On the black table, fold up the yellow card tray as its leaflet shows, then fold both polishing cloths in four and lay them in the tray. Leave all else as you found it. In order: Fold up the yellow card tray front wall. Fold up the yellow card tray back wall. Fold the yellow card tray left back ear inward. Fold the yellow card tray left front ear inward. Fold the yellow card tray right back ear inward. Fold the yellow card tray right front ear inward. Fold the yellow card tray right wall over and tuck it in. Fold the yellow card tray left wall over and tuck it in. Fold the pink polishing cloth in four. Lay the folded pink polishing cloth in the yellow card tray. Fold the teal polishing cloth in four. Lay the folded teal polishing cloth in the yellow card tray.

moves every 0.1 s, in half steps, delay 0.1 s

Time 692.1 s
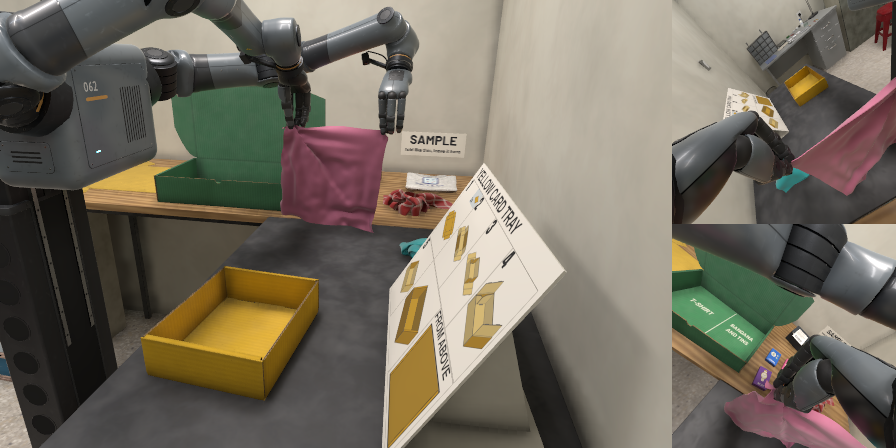C521 R472549536499600500518500598000t516537624i524550624m506552625r487547621e443481427 L532550524500600501519500598000t514459624i524448626m506450624r487453621e457517568

R494526466 L494526466
R494526466 L494524466
R493524463 L493524463
R491522460e493488474 L493524461
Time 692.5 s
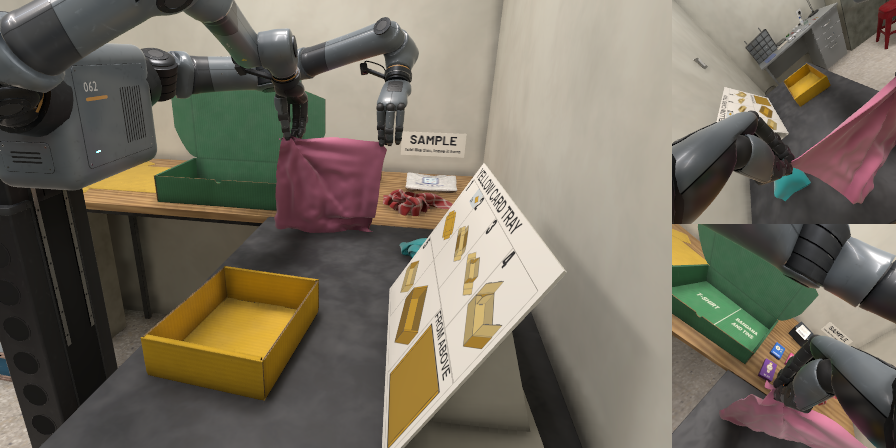C521 R471554528499600500518500598000t516537624i524550624m506552625r487547621e443480421 L531556517500600500519500598000t514459624i524448626m506450624r487453621e457520568

R491522460 L493524461e501506498
R491522460 L491524460
R493524461 L493522461
R493526461 L493524461
